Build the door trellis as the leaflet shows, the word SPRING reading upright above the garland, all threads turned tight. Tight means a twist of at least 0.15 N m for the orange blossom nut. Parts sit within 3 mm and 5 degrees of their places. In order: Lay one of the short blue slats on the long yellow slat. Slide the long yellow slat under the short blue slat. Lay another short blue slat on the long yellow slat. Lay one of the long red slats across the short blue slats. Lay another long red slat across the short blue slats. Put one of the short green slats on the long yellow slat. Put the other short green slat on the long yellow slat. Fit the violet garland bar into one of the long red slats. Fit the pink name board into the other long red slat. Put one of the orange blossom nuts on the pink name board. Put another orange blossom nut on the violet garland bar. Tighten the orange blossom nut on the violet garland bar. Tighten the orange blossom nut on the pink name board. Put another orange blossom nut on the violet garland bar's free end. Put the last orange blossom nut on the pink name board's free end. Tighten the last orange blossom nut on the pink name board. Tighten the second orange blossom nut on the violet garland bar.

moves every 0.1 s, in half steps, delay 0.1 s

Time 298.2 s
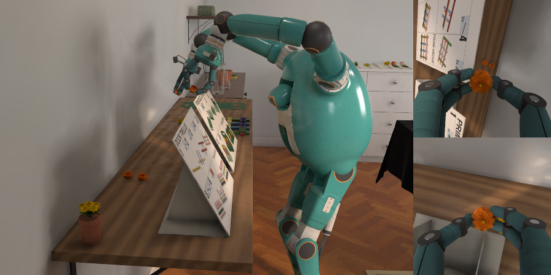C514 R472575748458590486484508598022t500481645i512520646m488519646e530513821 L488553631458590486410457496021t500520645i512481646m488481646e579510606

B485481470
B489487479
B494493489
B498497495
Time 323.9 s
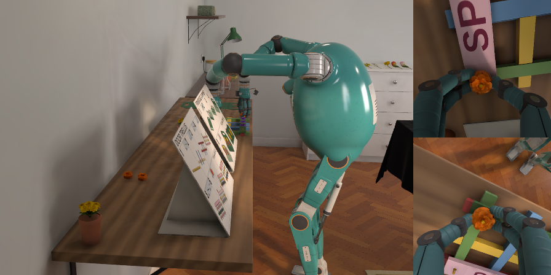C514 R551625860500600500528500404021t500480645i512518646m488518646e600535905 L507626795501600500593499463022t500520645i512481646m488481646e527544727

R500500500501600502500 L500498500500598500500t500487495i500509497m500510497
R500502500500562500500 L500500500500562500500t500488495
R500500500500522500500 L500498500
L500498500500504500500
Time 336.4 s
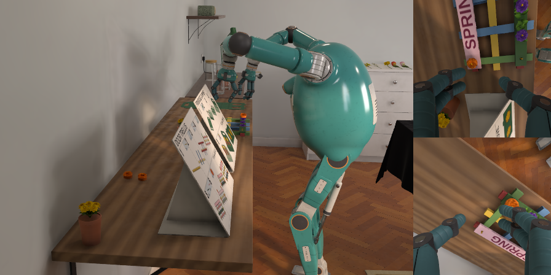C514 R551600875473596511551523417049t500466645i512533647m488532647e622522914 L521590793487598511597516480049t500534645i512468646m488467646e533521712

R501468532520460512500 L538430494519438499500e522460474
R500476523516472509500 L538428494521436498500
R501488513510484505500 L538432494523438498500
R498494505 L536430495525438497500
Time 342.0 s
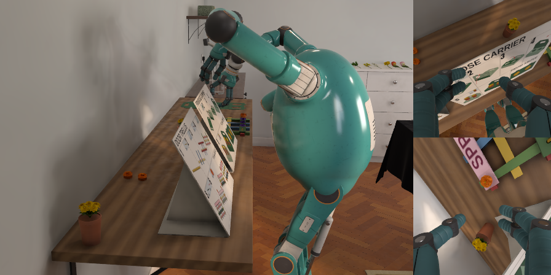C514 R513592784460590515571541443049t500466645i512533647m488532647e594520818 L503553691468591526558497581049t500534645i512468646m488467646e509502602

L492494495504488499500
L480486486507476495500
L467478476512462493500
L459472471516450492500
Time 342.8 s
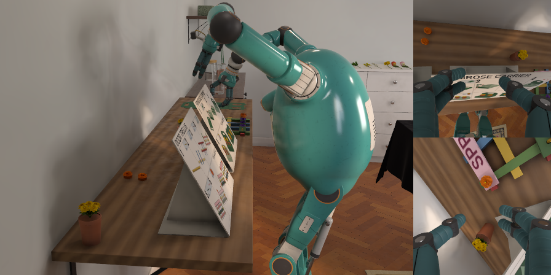C514 R513592784460590515571541443049t500466645i512533647m488532647e594520818 L491545683463590523510479597049t500534645i512468646m488467646e512503595

L453464466521442492500
L453466466523442493500
L451472465523440493500
L451482465522440492500
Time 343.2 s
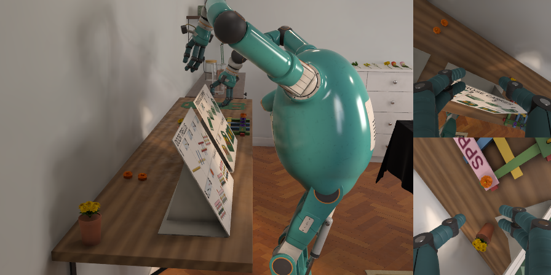C514 R513592784460590515571541443049t500466645i512533647m488532647e594520818 L481537675459589520466464587049t500534645i512468646m488467646e515503591

L451498465524442489500
L451512467523442487500
L449528468522440485500e500512489
L451542467522442483500e501510491
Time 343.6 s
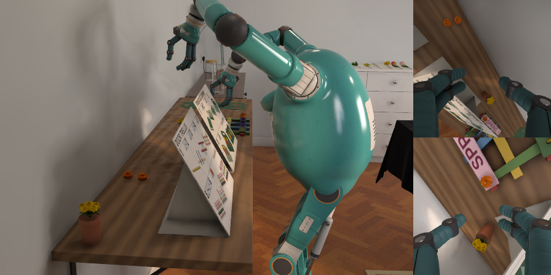C514 R513592784460590515571541443049t500466645i512533647m488532647e594520818 L470536667458589517430456556049t500534645i512468646m488467646e516505589

L451554467519442482500
L451562465519440482500
L451576467518442480500
L451584467516442479500
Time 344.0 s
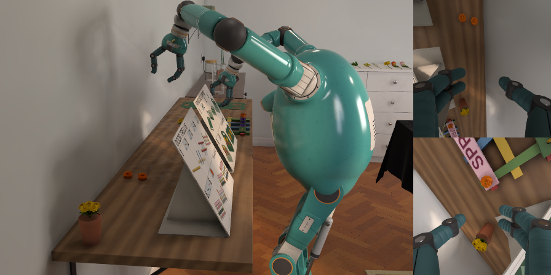C514 R513592784460590515571541443049t500466645i512533647m488532647e594520818 L459548660463592512408462512049t500534645i512468646m488467646e515508588

L452590469513442478500
L452596469511442479500
L453600471509442479500
L453598471507442478500e471526526
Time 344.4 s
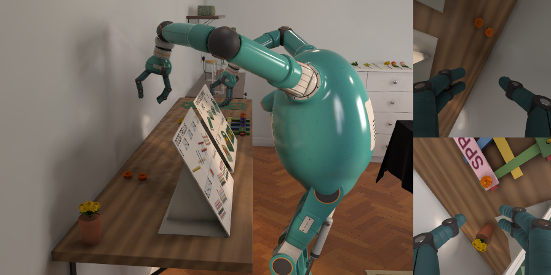C514 R513592784460590515571541443049t500466645i512533647m488532647e594520818 L449568652475596508408479467049t500534645i512468646m488467646e510514589

L455598470505444479500
L455598470504444482500
L454602468502442482500
L455598470500444483500
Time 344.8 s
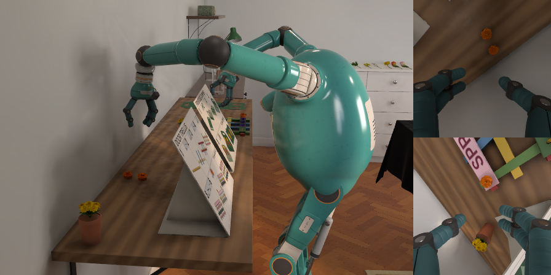C514 R513592784460590515571541443049t500466645i512533647m488532647e594520818 L439590646488599504429494430049t500534645i512468646m488467646e503522596

L460598474498450484500
L469592480498460488500
L481574488498476494500
L492550495499490498500
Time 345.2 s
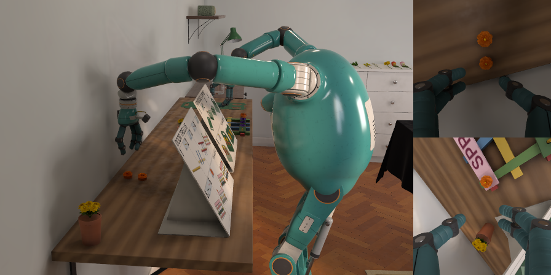C514 R513592784460590515571541443049t500466645i512533647m488532647e594520818 L431611640500600501460500408049t500534645i512468646m488467646e495534606

L499524498
hold
L500500500
hold
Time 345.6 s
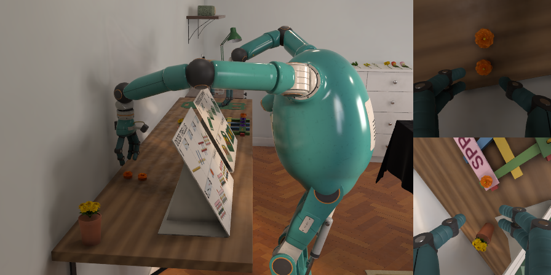C514 R513592784460590515571541443049t500466645i512533647m488532647e594520818 L430618639500600500464500407049t500534645i512468646m488467646e494538608

L500504500
L501516497
L501532497
L501548497499500503500
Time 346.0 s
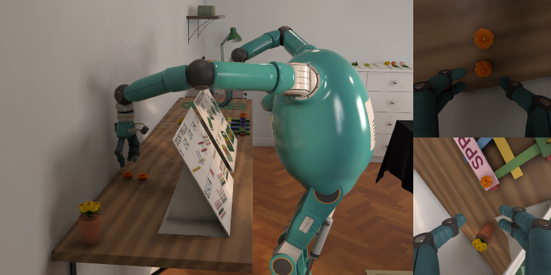C514 R513592784460590515571541443049t500466645i512533647m488532647e594520818 L430621639500600500464500407049t500534645i512468646m488467646e494539608

L501556497
L501550497
L500536500
L500518500
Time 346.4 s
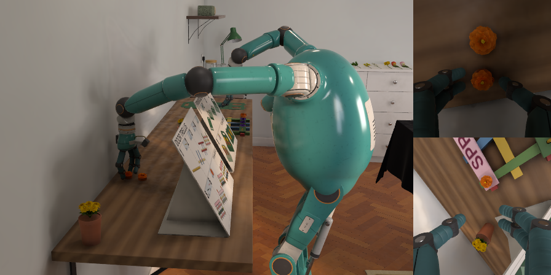C514 R513592784460590515571541443049t500466645i512533647m488532647e594520818 L430631638499600500464499407049t500534645i512468646m488467646e493544609

hold
L500504500m500500501
hold
R500498500 L500502500t500497501i500503501m500503501
R499482498504492499500 L500500500t500489501i500511501m500512501
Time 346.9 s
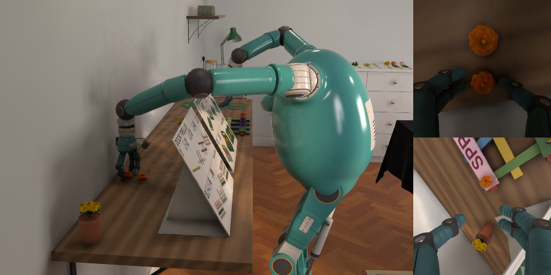C514 R513592784460590515571541443049t500466645i512533647m488532647e594520818 L430632638499600500464500407049t500534645i512468646m488468646e493546609

R497460497507482497500 L500496500t500489500m500512500
R497436497513470495500 Lt500489500i500512500m500512500
R499418496519462493500 Lt500492498i500506498m500506498
R498404494521456492500 Lt500483494i500513496m500513496
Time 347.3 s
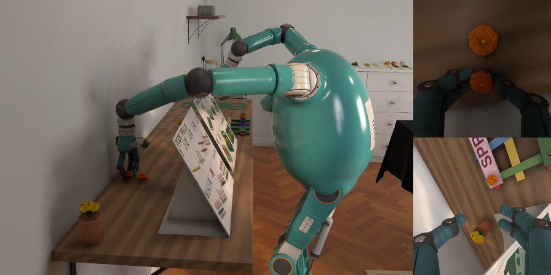C514 R513582783460590515581543459049t500466645i512533647m488532647e595517818 L430632638499600500464499407026t500522646i512479647m488479647e493545609

R498400494520454490500e508464488 Lt500483493i500512495m500512495
R498406494520456490500e506468487 Lt500485494i500512496
R498414494519458493500e503474486 Lt500486495m500511497
R499436496515468494500e501480491 Lt500488496i500510497m500509498
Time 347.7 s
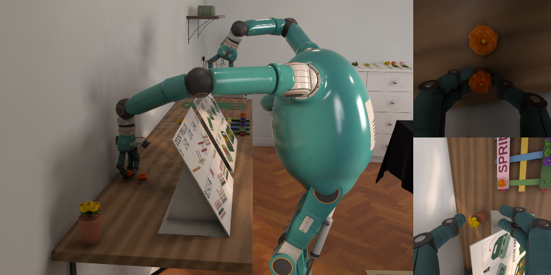C514 R513561782460590515591541495049t500466645i512533647m488532647e597510815 L430632638499600500464499407021t500519644i512480646m488481646e493545609

R499456498509478496500 Lt500490497i500509498m500507498
R497474499
R498496501502498499500 L500498500t500491497i500508498
L500482500m500507498
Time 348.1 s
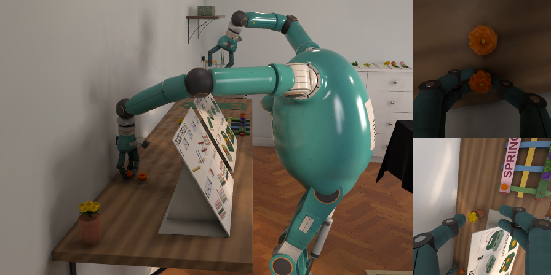C514 R512552782460591515592539510049t500466645i512533647m488532647e597507814 L430632638499600500464499407022t500520645i512480646m488481646e493545609

R500500500500500500500 L503458501t500491497m500506498
L513432512501502504500i500507498e511448479
L523414528505506507500t500492498
L534406540506508511500
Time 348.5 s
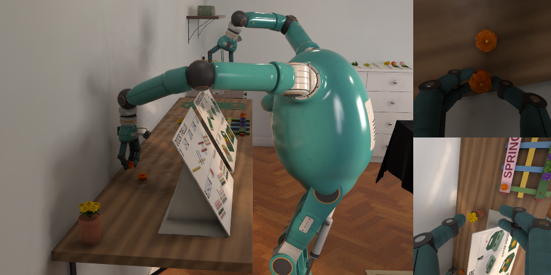C514 R512552782460590515592539511049t500466645i512533647m488532647e597507814 L432621640497600501463499407022t500520645i512480646m488481646e494539607

L544410548505510513500m500505498
L546410553506510515500t500492497
L546410553506510515500
L548410553506510515500
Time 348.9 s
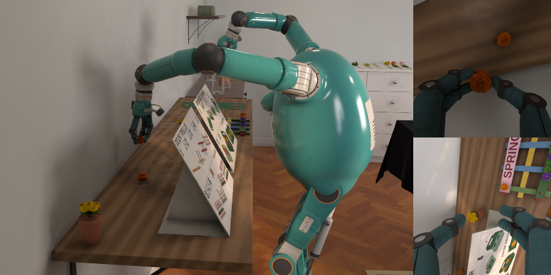C514 R512552782460590515592539511049t500466645i512533647m488532647e597507814 L441600651486599505456499410022t500520645i512480646m488481646e500526599

L548410553506512515500t500491497m500506499
L546412553506512515500t500490496i500508497m500507498e521458492
L546410553506510515500
L546410553504510516500
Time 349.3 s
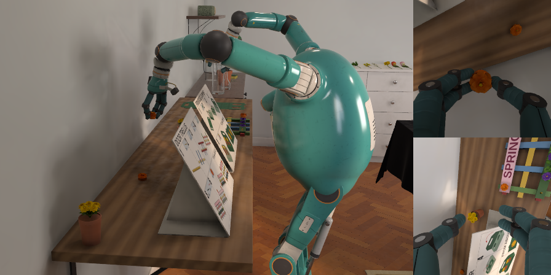C514 R512553782460591515592539511049t500466645i512533647m488532647e597507814 L451580663475596511449497414022t500520645i512480646m488481646e505516595

L545412551503510514500
L542416550503510514500t500490497i500509498
L540420549503510514500i500509497m500508497
L531438537502506512500t500489496
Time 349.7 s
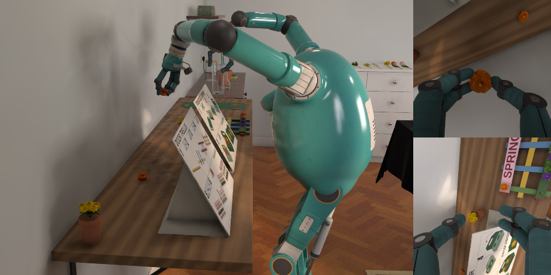C514 R512552782460590515592539511049t500466645i512533647m488532647e597507814 L460561675465592516444492418022t500520645i512480646m488481646e508509596

L522458524501504508500m500508498e506476511
L511480511t500492497i500507498m500505499
hold
L498502501
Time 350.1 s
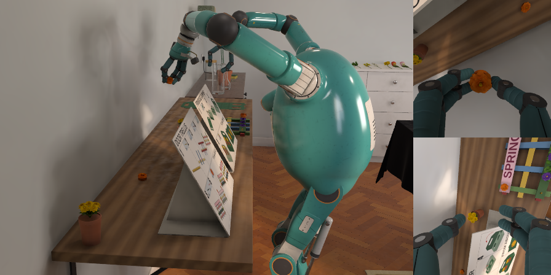C514 R512552782460590515592539511049t500466645i512533647m488532647e597507814 L464553679461590517442490419022t500520645i512480646m488481646e510504598

L498500501
B500501501
B500504509
B499510524
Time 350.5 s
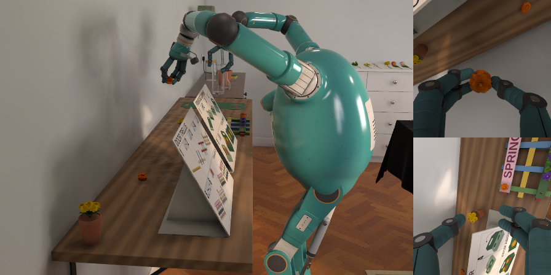C514 R512553781460590515592539511049t500466645i512533647m488532647e597507813 L464553679461590517442490419022t500520645i512480646m488481646e510504598

R499500496 B498518540
B497524553
B497528563
B497530568
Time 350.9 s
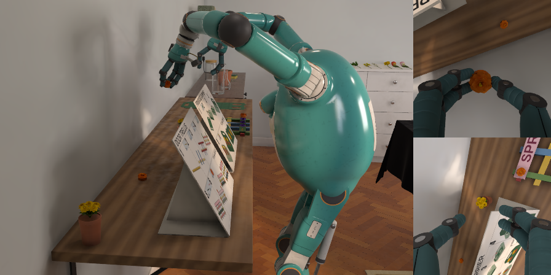C514 R498553760459591509589539523049t500466645i512533647m488532647e581507806 L464553653459590512453490412022t500520645i512480646m488481646e518504582

B497530567
B497527561
B497522552
B498516538
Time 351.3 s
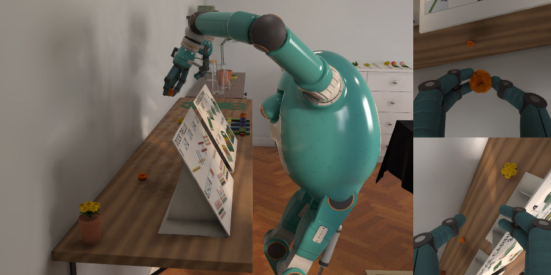C514 R482552726458591501583538540049t500466645i512533647m488532647e555507786 L470553613457590504471490405022t500520645i512480646m488481646e538504554

B499509522
B500504510
B502505513
B504512527
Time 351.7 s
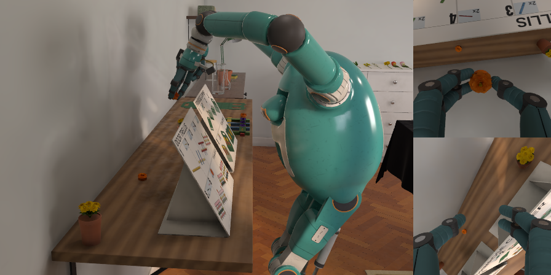C514 R479552715457590498580539545049t500466645i512533647m488532647e545507777 L474553602457590501478490403022t500520645i512480646m488481646e547504545

B505519544
B507525557
B508529565
B508529568
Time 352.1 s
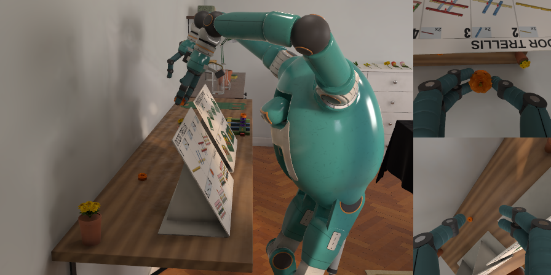C514 R470553688458591492573539556049t500466645i512533647m488532647e530507763 L481553575457590495492490401022t500520645i512480646m488481646e560504532

B507528566
B507525558
B506520546
B504514532
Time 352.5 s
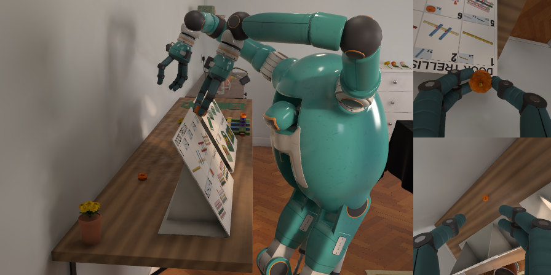C514 R465552651460591485561538569049t500466645i512533647m488532647e508507735 L497553542459590487511490401022t500520645i512480646m488481646e583504515

B502507516
hold
hold
hold
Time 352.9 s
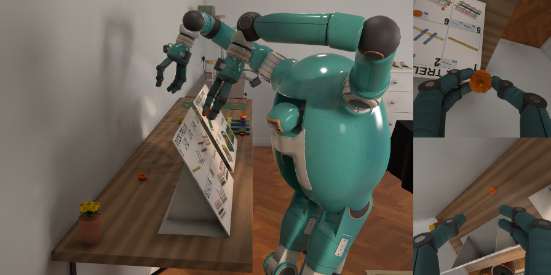C514 R465552643461590483558539572049t500466645i512533647m488532647e503507725 L502553536460590485515490402022t500520645i512480646m488481646e591504510

hold
hold
hold
hold
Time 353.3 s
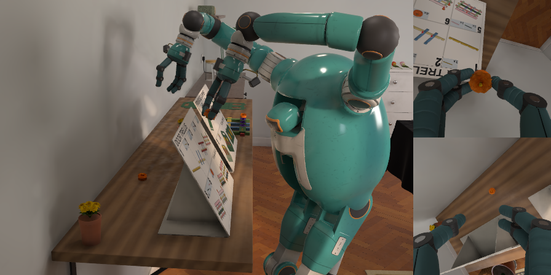C514 R465553643461590483558539572049t500466645i512533647m488532647e503507725 L502553536460590485515490402022t500520645i512480646m488481646e591504510

R492520499503496497500
R485542494508494492500
R476566490509490489500
R467584485511486485500
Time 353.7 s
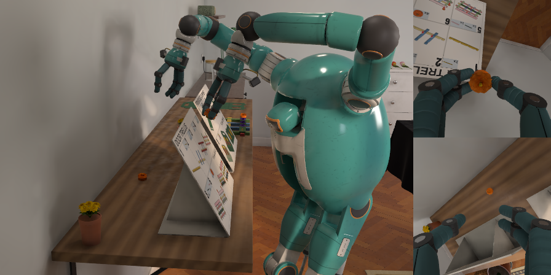C514 R463559642465592485557534575049t500466645i512533647m488532647e501508724 L502553536460590485515490402022t500520645i512480646m488481646e591504510

R463598486514482482500
R463602486514482482500e463532451
R463604484513482481500e463536449
R463602484513482481500e465542445
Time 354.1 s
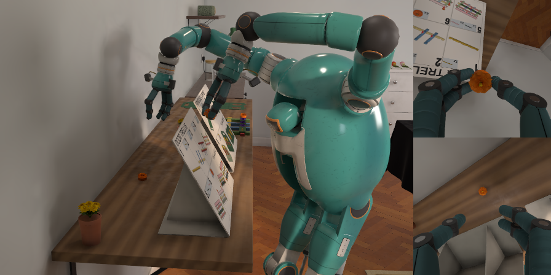C514 R455580639480598491550518584049t500466645i512533647m488532647e493515715 L501553536460590485515490402022t500520645i512480646m488481646e591504510

R463604484513482481500
R463598484510482483500
R468602488509484484500
R474592491507486488500
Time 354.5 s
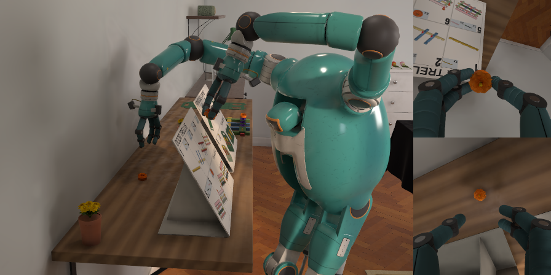C514 R447603636495600498540504592049t500466645i512533647m488532647e486526702 L502553536460590485515490402022t500520645i512480646m488481646e591504510

R485570494503492493500
R496548498
R500524500
hold
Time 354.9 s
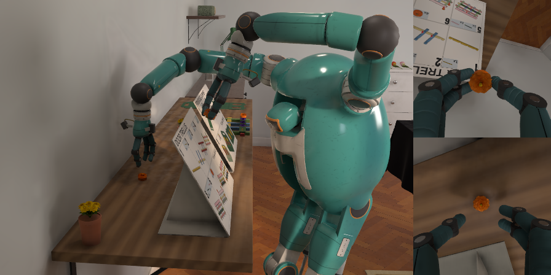C514 R445617635500600500535500594049t500466645i512533647m488532647e483536694 L502553536460590485515490402022t500520645i512480646m488481646e591504510

hold
R498516499
R496534500
R496550500
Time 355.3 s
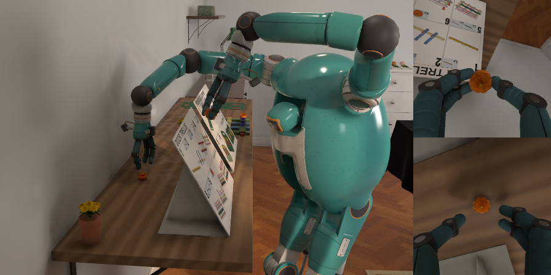C514 R444620635500600500535500594049t500466645i512533647m488532647e483537694 L502553536460590485515490402022t500520645i512480646m488481646e591504510

R496556500
R498550499
R500534500
R500518500
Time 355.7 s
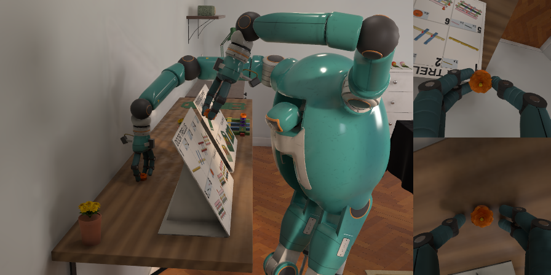C514 R444631635500600500535500594049t500466645i512533647m488532647e482544692 L501553536460590485515490402022t500520645i512480646m488481646e591504510

hold
R500504500500498500500i500499500
hold
hold
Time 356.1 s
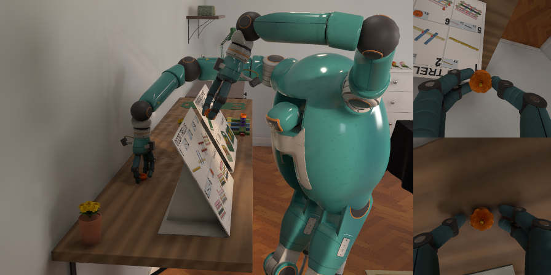C514 R444632635500600500535500594049t500466645i512533647m488532646e482545691 L502553536460590485515490402022t500520645i512480646m488481646e591504510

R500500500t500504500i500495500m500496500 L507518503
R500496500t500512500i500488500m500488500 L518540508
Rt500512500i500488500 L530564511
R499496497t500505500i500495500m500496500 L540582513
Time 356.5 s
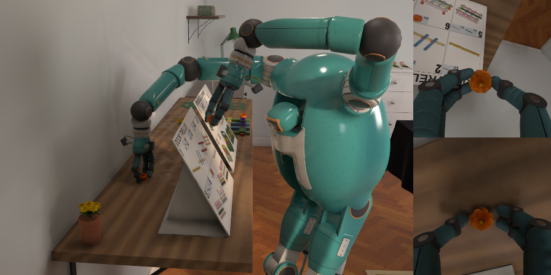C514 R444631635500600500535500594036t500473646i512526647m488526647e482545692 L504559537460590485515490402022t500520645i512480646m488481646e592505509

Rt500511497i500491498m500491498 L546594516501500498500
Rt500503500i500496500m500497500 L545598518
Rt500508498i500494499m500494499 L543596517e506526487
Rt500515494i500488496m500489496e499492497 L541588516503500499500e505522489
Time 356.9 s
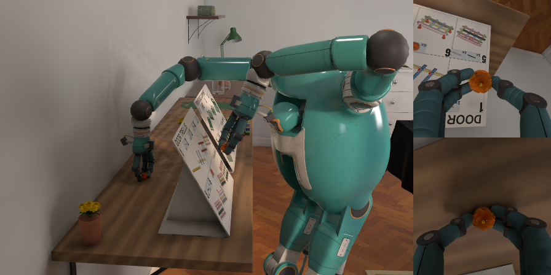C514 R444631635500600500535500594025t500479645i512521647m488521646e482545691 L514580540460591485515490402022t500520645i512480646m488481646e595512505

Rt500520491i500485494m500485494 L534568513
Rt500516493i500487495m500487495 L523544508
Rt500516494i500487496m500487496 L512524503
R499496502
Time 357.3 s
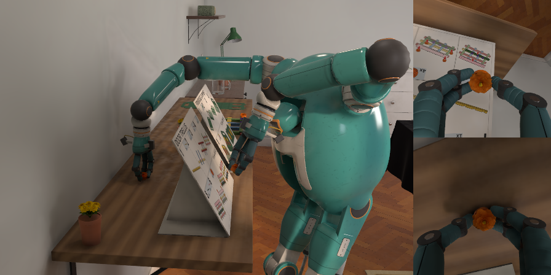C514 R444631635500600500535500594021t500481644i512519646m488519646e482544691 L520593543461591486515491402022t500520645i512480646m488481646e595516503

R502480501 L500500500
R503460503499498502500
R506432516497486512500t500515495
R510412531496470520500t500514495m500488497
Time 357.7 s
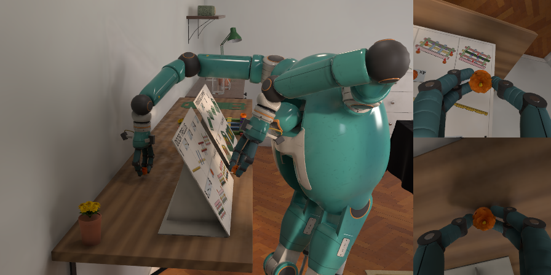C514 R444625635498600499533501594021t500481644i512520646m488519646e482541693 L520593543461591486515491402022t500520645i512480646m488481646e595517503

R514406543496458529500i500488496
R519410552497450536500t500514495m500489497
R520416553501450538500t500513495i500489496
R518424547504454537500t500512496i500490497m500490497
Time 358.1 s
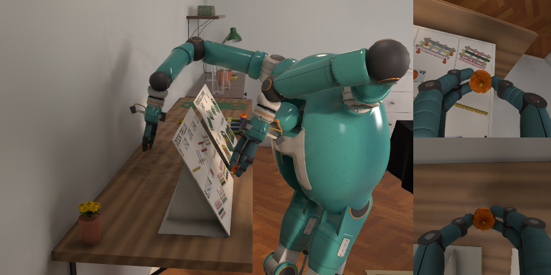C514 R447604645475596492499508600022t500481645i512519646m488519646e488527712 L520593543461591486515491402022t500520645i512480646m488481646e595517503

R513440536503464528500
R509460524503476519500m500491497
R506480511502488510500t500512496i500491497
Rt500511496
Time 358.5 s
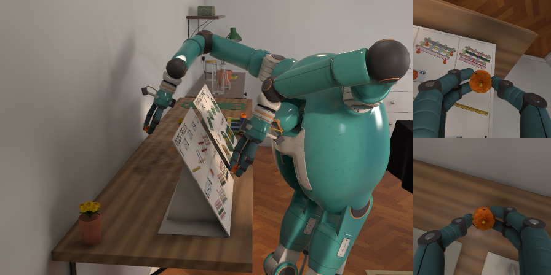C514 R449593652459590487474503597022t500480645i512519646m488519646e497522727 L520593543461591486515491402022t500520645i512480646m488481646e595517503

hold
Rm500492497
hold
B499498500
